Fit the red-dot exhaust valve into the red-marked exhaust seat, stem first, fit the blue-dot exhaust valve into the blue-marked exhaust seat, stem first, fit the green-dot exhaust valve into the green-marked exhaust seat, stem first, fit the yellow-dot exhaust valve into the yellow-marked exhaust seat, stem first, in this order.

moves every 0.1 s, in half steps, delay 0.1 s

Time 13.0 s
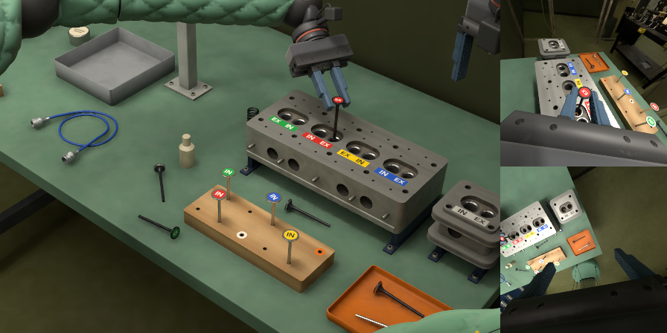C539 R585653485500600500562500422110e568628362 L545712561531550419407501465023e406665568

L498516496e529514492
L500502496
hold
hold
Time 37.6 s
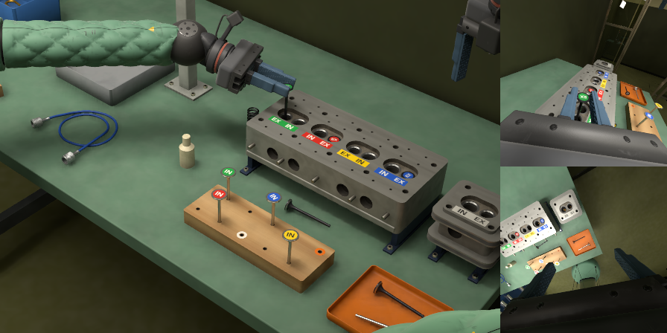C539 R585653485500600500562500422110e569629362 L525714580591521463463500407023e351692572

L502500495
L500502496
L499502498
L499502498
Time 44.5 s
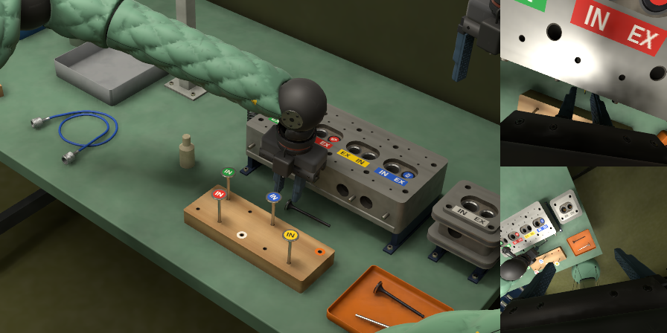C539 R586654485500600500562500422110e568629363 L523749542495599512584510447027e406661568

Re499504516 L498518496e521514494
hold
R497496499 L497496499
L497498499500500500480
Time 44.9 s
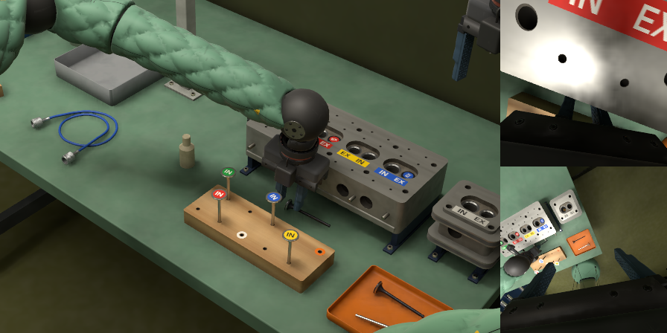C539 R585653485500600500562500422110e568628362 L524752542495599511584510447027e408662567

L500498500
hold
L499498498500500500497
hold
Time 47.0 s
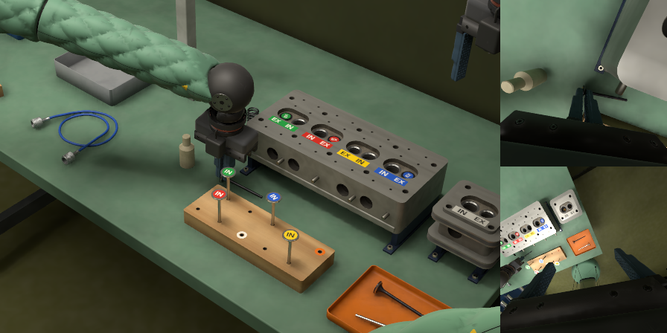C539 R585653485500600500562500422110e568628362 L493752561495599511584510446006e375663574

hold
hold
L498494496
hold
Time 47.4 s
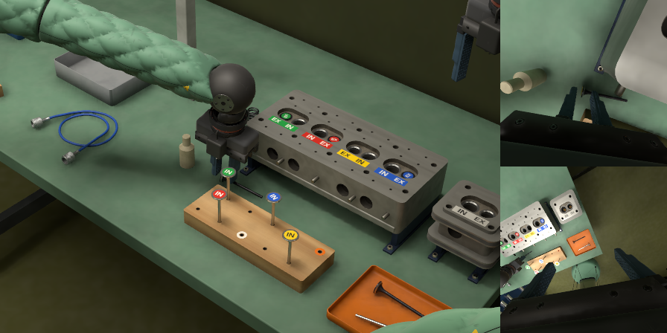C539 R585653485500600500562500422110e568628362 L493753561495599511584511447026e375663574

hold
hold
L499490498498486501500
L498482496494470501500
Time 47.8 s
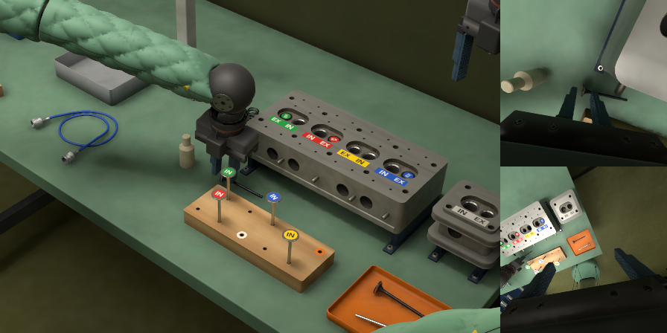C539 R585653485500600500562500422110e568628362 L493752561494599511584511447026e375663574

L498476496491458500500
L496474497489450501500e515500499
L497476499489446501500e511496499
L499476498488446499504
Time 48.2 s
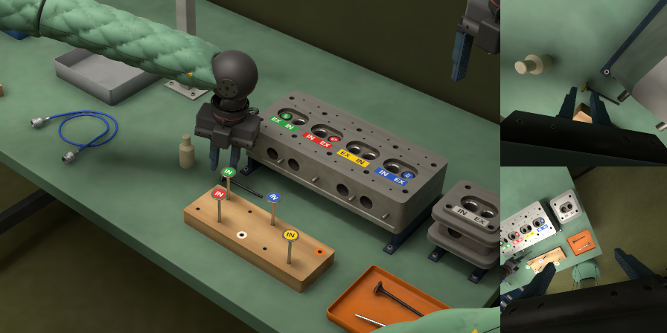C539 R585653485500600500562500422110e568628362 L493748561492600502597508477026e374662574

L496482497488446499500
L497482499489444496509
L497486499490446494500
L497490499490448494503
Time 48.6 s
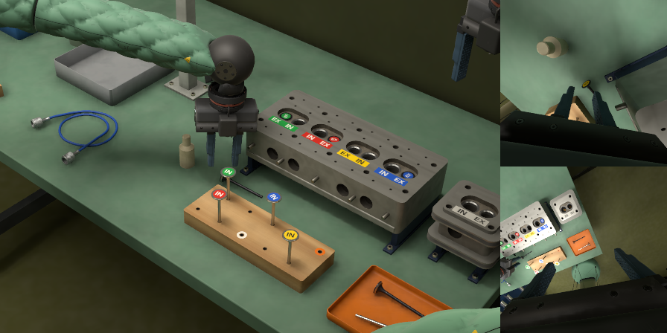C539 R585653485500600500562500422110e568628362 L493745562495599491598506516035e371663574

L497492499489446492500
L499492498491446491500e480510501
L497494499491448491500e482506500
L499492498492448488500
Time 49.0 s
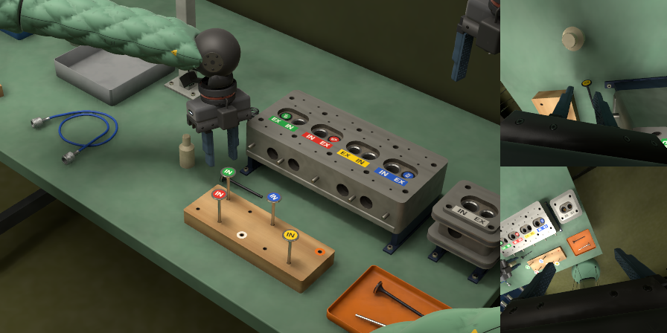C539 R585653485500600500562500422110e568628362 L492744562506599484585503553038e364664574

L496492497492450488500
L498492496495454489503
L499494498496464493500
L501494497497472495500
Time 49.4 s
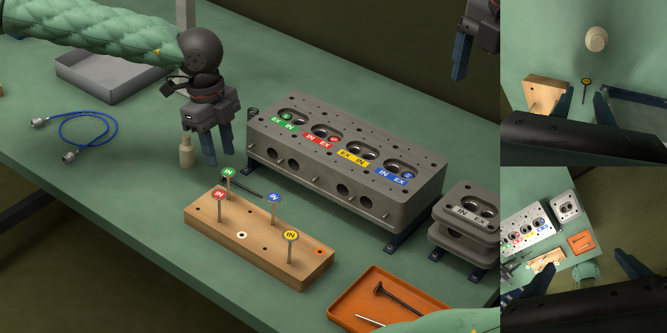C539 R585653485500600500562500422110e568628362 L492743562520597484561501579039e357665574

L501496497498486496500
L499496498501494497500
hold
L498496496
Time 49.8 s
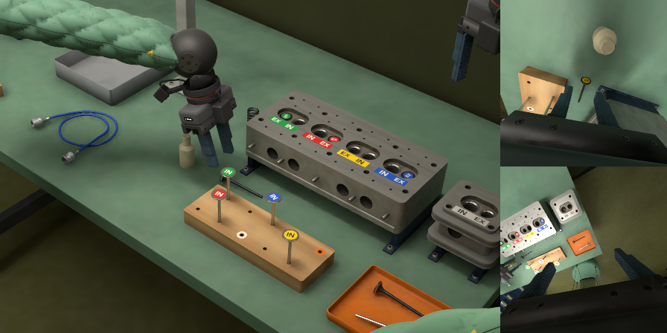C539 R585653485500600500562500422110e568628362 L492742562524596485553500585041e354666574

hold
hold
hold
L504526498500502500500
L504554500500504500500e533520503
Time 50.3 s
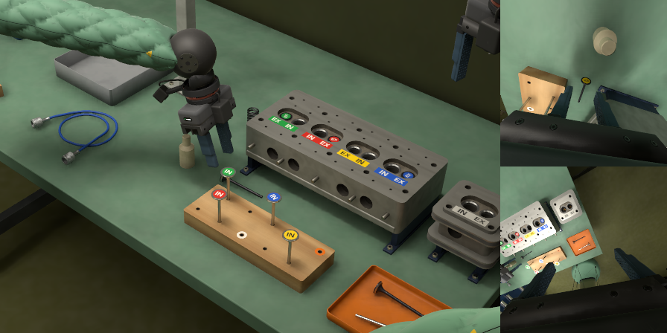C539 R585653485500600500562500422110e568628362 L492743562524596485553500585041e354666574

L504558500e533522503
L504544498e530520503
L503524496e523514502
L500506496
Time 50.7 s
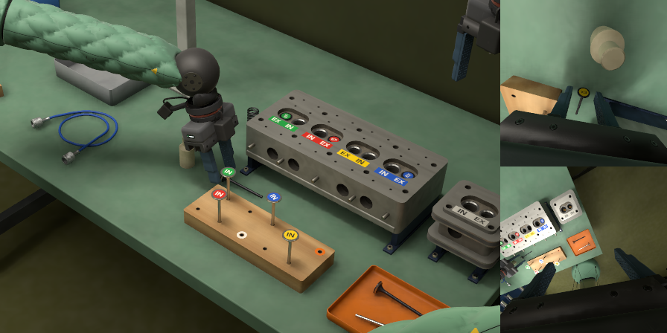C539 R585653485500600500562500422110e569628362 L493754562523596485555500584041e357669574

hold
L498496496500500500460
hold
hold
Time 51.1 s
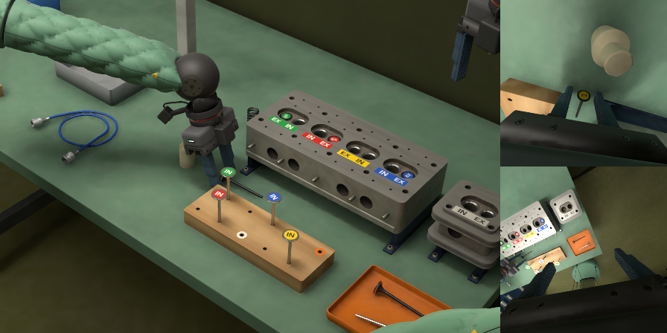C539 R585653485500600500562500422110e568628362 L493755562523596485555500584041e357670574

L501496497
hold
hold
L499496498
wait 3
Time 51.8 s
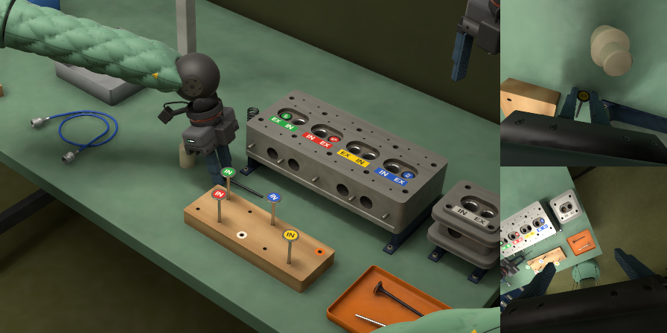C539 R585653485500600500562500422110e568628362 L493755562523596485555500584023e357670574

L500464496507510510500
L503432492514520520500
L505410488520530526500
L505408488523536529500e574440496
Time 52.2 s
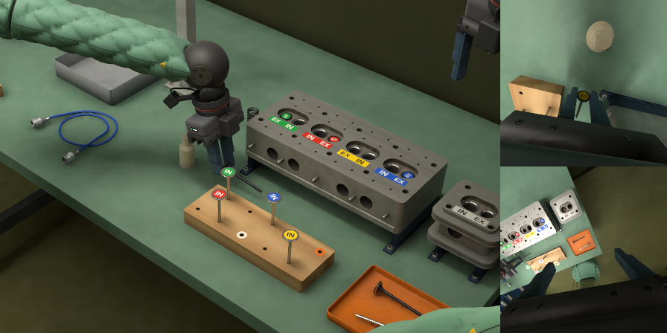C539 R585653485500600500562500422110e568628362 L493747562513599489563500578023e361666574

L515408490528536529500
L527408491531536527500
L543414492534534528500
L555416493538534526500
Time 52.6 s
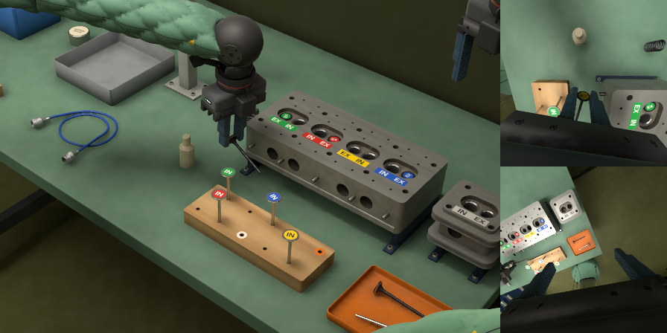C539 R585653485500600500562500422110e568628362 L498728560494599509581500559023e375653573

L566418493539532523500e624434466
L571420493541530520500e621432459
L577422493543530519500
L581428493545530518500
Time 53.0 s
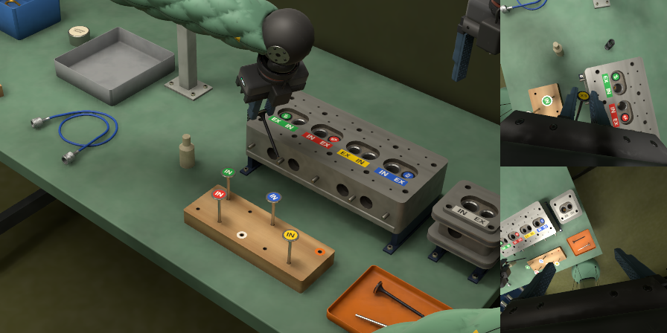C539 R586653485500600500562500422110e568628362 L512712560483591539592500539023e396638566

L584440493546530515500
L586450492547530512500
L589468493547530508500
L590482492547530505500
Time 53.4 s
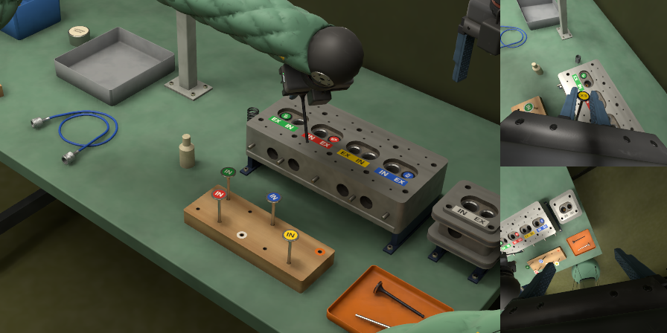C539 R586653484500600500562500422110e568628362 L530701558486571569598501519023e417627556

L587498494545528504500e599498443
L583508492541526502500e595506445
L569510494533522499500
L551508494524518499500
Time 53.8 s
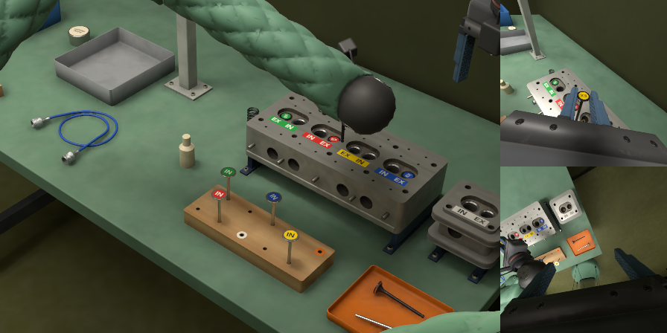C539 R586653484500600500562500422110e568628362 L548701557499546589600501500023e435623545

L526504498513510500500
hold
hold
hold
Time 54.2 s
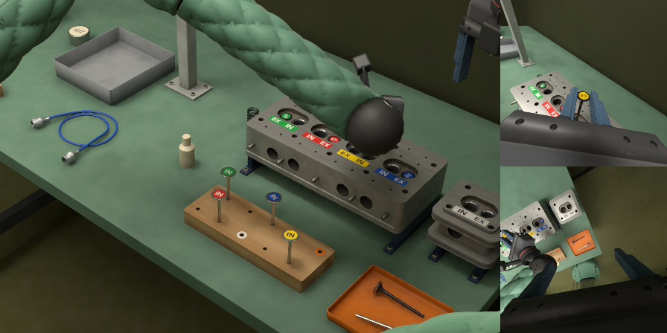C539 R586653484500600500562500422110e568628362 L554702557505538592600502494023e442624541

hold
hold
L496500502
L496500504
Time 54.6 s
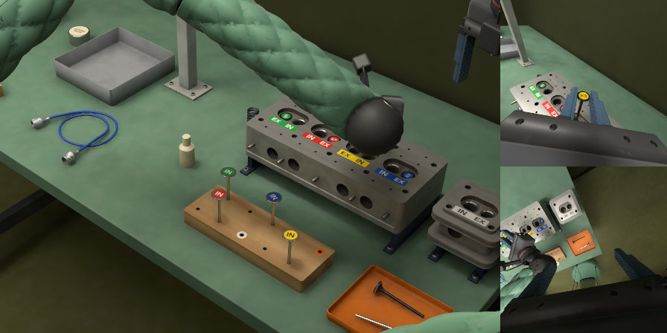C539 R586653484500600500562500421110e568628362 L554702556505539592600501494023e442624541

hold
hold
hold
hold
L497500499513500498500
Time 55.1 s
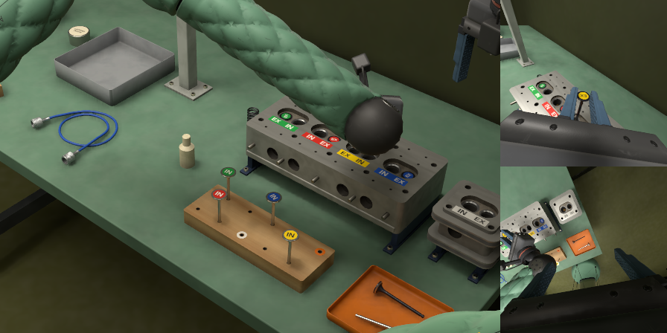C539 R586653484500600500562500422110e568628362 L553703557505539592600501494023e442624541

L497506499526500498500
L496522497526500498500
L496538497517500498500
L496546502
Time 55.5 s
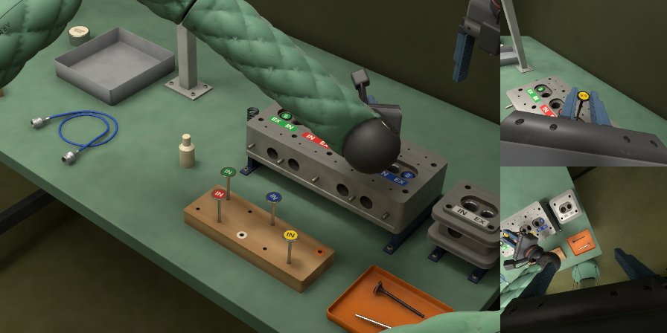C539 R586653484500600500562500422110e568628362 L554705557505526596600501494023e446626538

L496540502e528538493
L496524500e521528494
hold
L496496500500500500500
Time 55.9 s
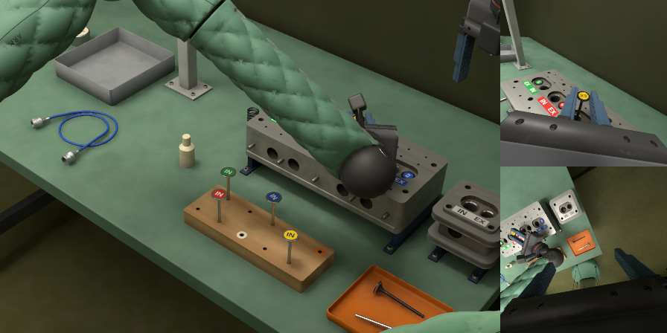C539 R586654485500600500562500422110e568628362 L553714557505523597600501494023e449630538

L496496500
hold
hold
L498498501
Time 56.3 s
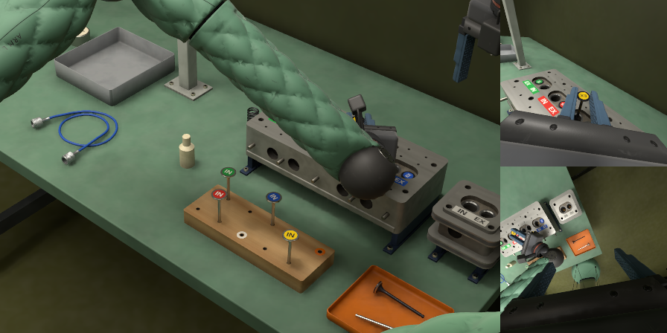C539 R586653484500600500562500421110e568628362 L553714557505523597600501494023e449630538

L497498499
L497500499
L497502499
L497504499
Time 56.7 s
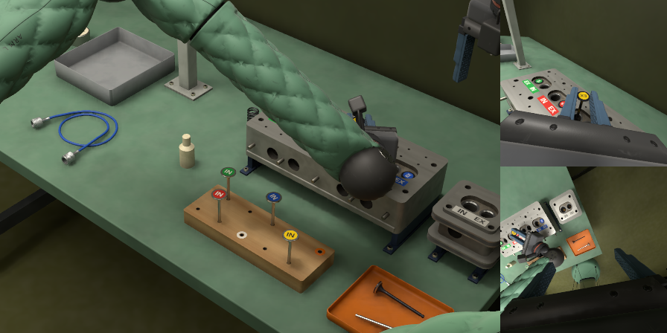C539 R586653484500600500562500422110e568628362 L553714557505523597600501494023e449631538

L496506500
L496508502
L496508502
L497506499
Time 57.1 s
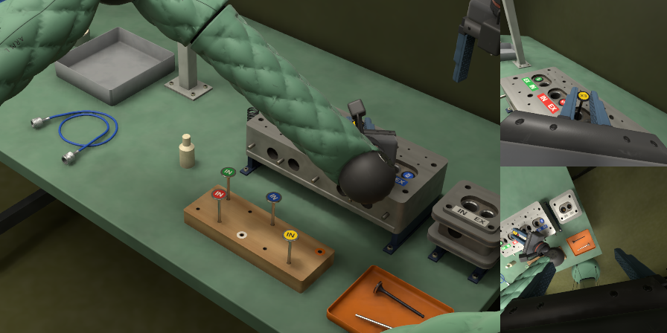C539 R586653484500600500562500422110e568628362 L553716557505523597600501494023e450632538

L497508499497500499500
L497508499494500501500
L496508500493500499500
L496508500493500499500
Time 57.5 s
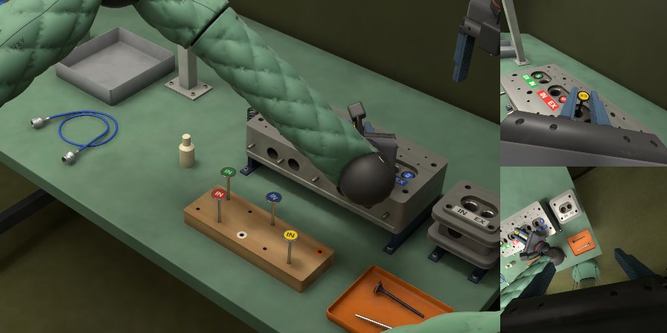C539 R586653484500600500562500422110e568628362 L553718557505525597600501494023e450633538

L498510501494500501500
L497508499492500502500
L497510499491500500500
L498508501493500499500
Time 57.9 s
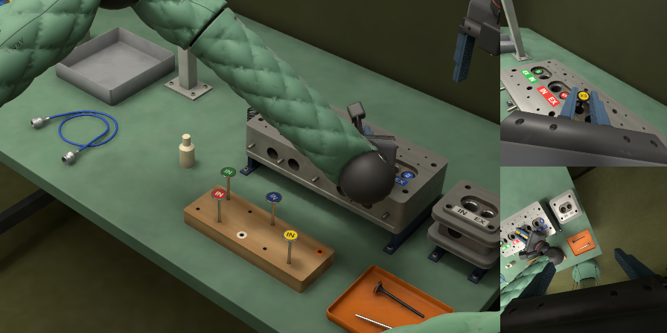C539 R586653484500600500562500422110e568628362 L553721557505530595600501494023e449635539

L497506499494500501500
L497508499494500501500
L496510502493500499500
L496510502493500499500
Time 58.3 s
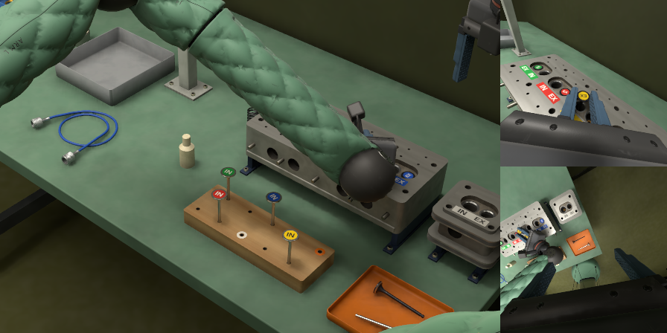C539 R586653484500600500562500422110e568628362 L553723557505535594600501494023e448636541

L497508499493500499500
L497506499494500501500
L497502499
L497500499497500499517
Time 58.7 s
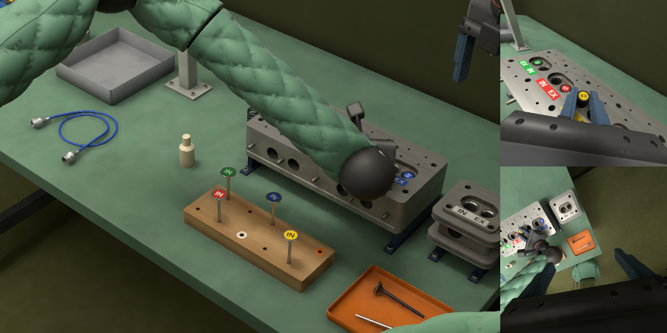C539 R586653484500600500562500422110e568628362 L553725557505539592600501494023e447637542

hold
hold
hold
L496498502
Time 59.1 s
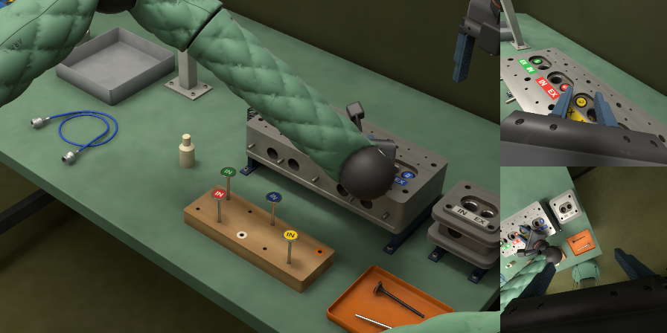C539 R586653484500600500562500422110e568628362 L553726557505540592600501495040e447638542

hold
hold
hold
L497470499e507494492
L498442496
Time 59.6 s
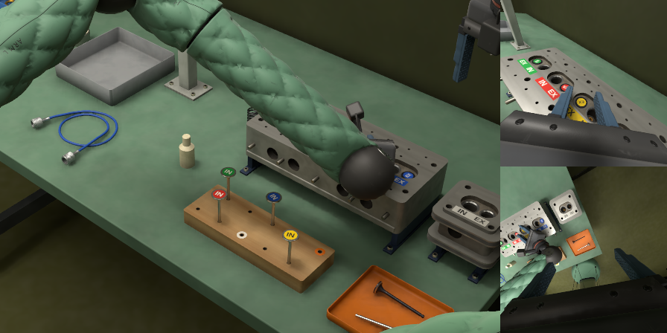C539 R586653484500600500562500422110e568628362 L553726557505540592600501495040e447638542

L497420486
L495416476
L494420470
L495430469e505472484
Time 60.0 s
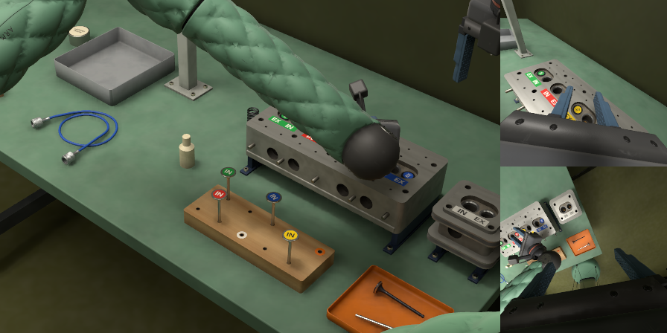C539 R586653484500600500562500422110e568628362 L553712554505540592600501494040e444629541

L495442473
L495454478
L496472488
hold
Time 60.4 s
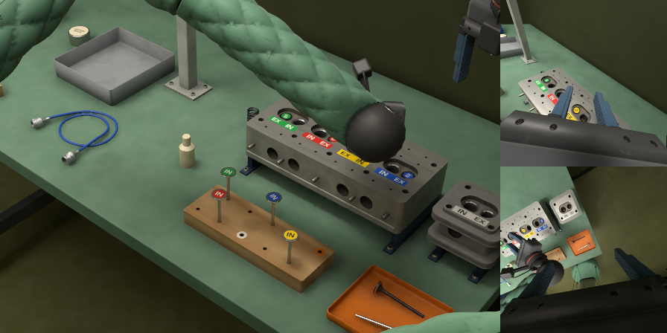C539 R586653484500600500562500422110e568628362 L553699548505540592600501494040e443622539

hold
hold
L497498499
hold
hold
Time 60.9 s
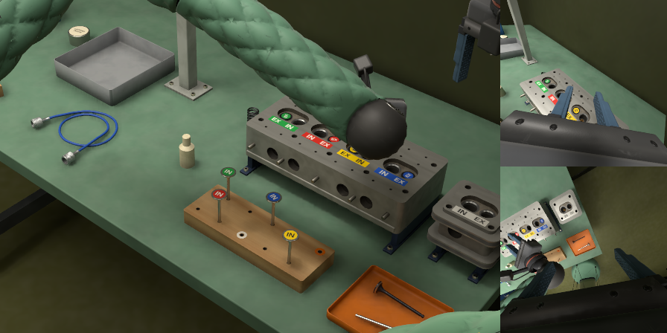C539 R586654484500600500562500422110e568628362 L553698548505540592600501494040e443621539

hold
hold
hold
hold
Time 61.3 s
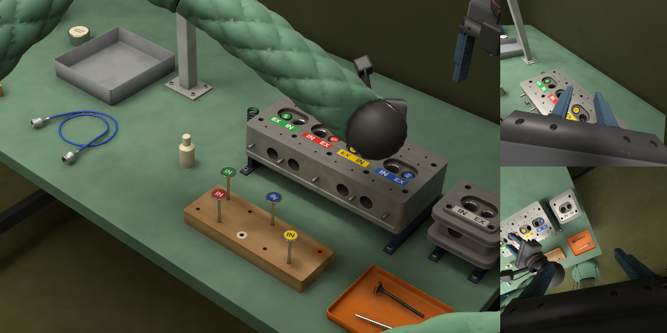C539 R586653484500600500562500422110e568628362 L553698548505540592600501494040e443621539

hold
hold
hold
hold
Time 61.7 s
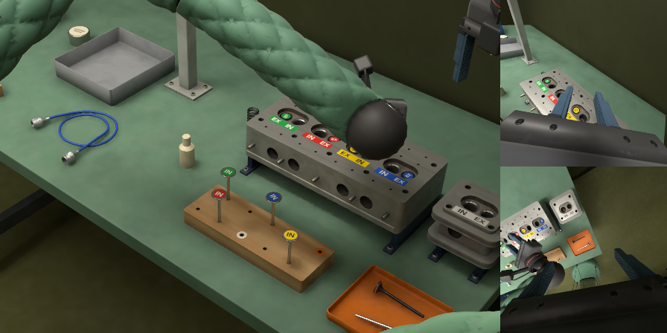C539 R586653484500600500562500422110e568628362 L553698548505540592600501495040e443621539

done
